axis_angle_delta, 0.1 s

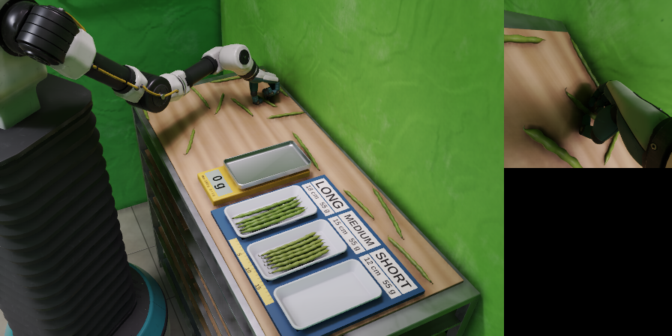R 627 -363 6, -5 -20 -98, 97 -25 0, 9, tips 17 30 106, 18 64 107, 6 43 74, -10 40 66, -21 39 60. Base. Camera -656 -1059 966, 66 38 -65, 50 -86 0

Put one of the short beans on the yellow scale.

position: 0.0 0.0 -0.1; rotation: -0.11 0.95 0.28 0.1; gripper: 0.3; thumb: 0.0 0.4 0.0; index: 0.0 -0.3 0.0; middle: 0.0 0.0 0.0; ring: 0.0 0.0 0.0; little: 0.0 0.0 0.0
base: 0.0 0.0 0.0
